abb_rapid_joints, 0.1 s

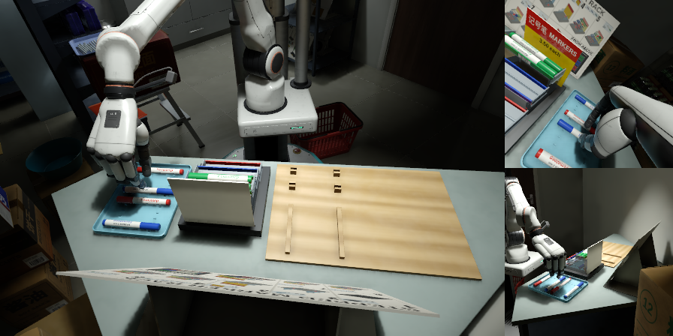R joints 41 12 100 15 47 -60, 569 -332 64, -4 1 -100, 98 -17 -4, 5, tips 21 48 176, 22 86 178, 9 62 106, -14 57 94, -30 55 85. Torso joints 340. Base. Camera 1128 -48 593, -73 -2 -69, 4 100 -7
MoveAbsJ [40.9,12.0,100.1,14.8,47.0,-59.8], vmax, fine, tool0;
g_MoveTo 4.8;
Set_thumb [21.4,47.7,176.5];
Set_index [22.4,85.5,178.3];
Set_middle [8.8,62.1,105.6];
Set_ring [-14.0,57.0,94.1];
Set_little [-29.9,55.4,84.9];
Set_torso [340.3];
Set_base [0.0,0.0,0.0];

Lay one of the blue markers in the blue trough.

MoveAbsJ [41.0,12.2,100.4,15.4,46.4,-59.9], vmax, fine, tool0;
Set_thumb [21.4,47.7,176.4];
Set_index [22.3,84.8,178.2];
Set_middle [9.0,61.6,105.3];
Set_ring [-14.1,56.9,94.1];
Set_little [-29.5,55.5,84.9];
Set_base [0.0,-0.1,0.0];
